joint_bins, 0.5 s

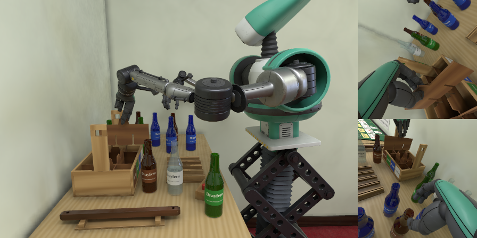R joints 4 57 29 99 98 -91 -28, 410 -411 1016, -8 31 -95, 81 57 12, 42, tips 15 18 124, 24 75 125, 6 75 125, -10 41 66, -22 39 60. L joints 85 26 -71 74 94 -62 -54, 607 2 1033, 34 -3 -94, 1 100 -3, 0, tips 15 -38 124, 24 -52 125, 6 -52 125, -10 -43 56, -22 -42 51. Torso joints 276. Base. Camera 418 922 1238, -3 -98 -21, -100 4 -1

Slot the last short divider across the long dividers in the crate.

128 128 128 128 128 128 128 112 128 128 128 128 128 128 128 128 128 128 128 128 128 128 128 127 88 133 50 137 129 81 0 128 128 128 128 128 128 128 128 128 128 128 128 128 128 128 128 128 128 128
